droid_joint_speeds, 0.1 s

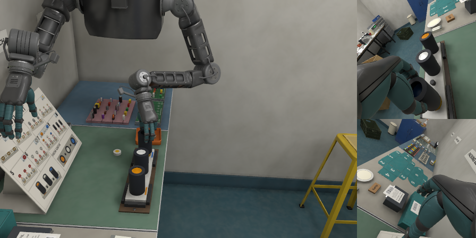R joints 45 12 -24 85 14 -88 22, 679 -162 1163, 0 0 -100, 100 0 0, 96, tips 15 -12 123, 21 106 124, 4 106 125, -13 107 122. L joints -3 28 -47 124 -20 -94 77, 356 134 944, 0 -1 -100, -89 -47 1, 49, tips 15 -13 124, 24 -77 125, 6 -76 125, -10 -43 56. Torso joints 528. Base. Camera 1442 264 1626, -88 0 -48, -3 100 5

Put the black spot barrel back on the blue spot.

[0.00, 0.00, 0.00, 0.00, 0.00, 0.00, 0.00, 0.00, 0.000, 0.000, 0.000, 0.000, 0.000, 0.000, 0.000, 0.000, 0.000, 0.000, 0.000, 0.000, -0.01, 0.00, 0.00, -0.05, -0.01, 0.05, 0.02, 0.65, 0.000, 0.000, 0.000, 0.000, 0.000, 0.000, 0.000, 0.000, 0.000, 0.000, 0.000, 0.000, 0.000, 0.000, 0.000, 0.00]
